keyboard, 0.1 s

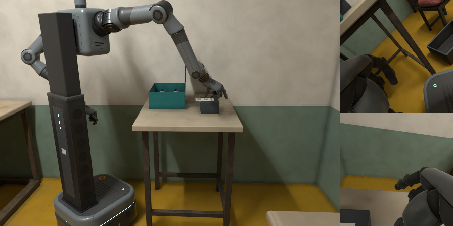R 260 395 1511, 11 90 42, 92 7 -39, 71, tips 17 -13 122, 29 105 123, 6 44 75, -13 40 67. L -548 630 1713, 4 100 -1, -96 4 27, 29, tips 17 -15 108, 27 -78 109, 6 -44 75, -13 -40 67. Base. Camera 1318, 0 31 95, 100 1 0

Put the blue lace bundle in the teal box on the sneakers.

B 30 0 0.0
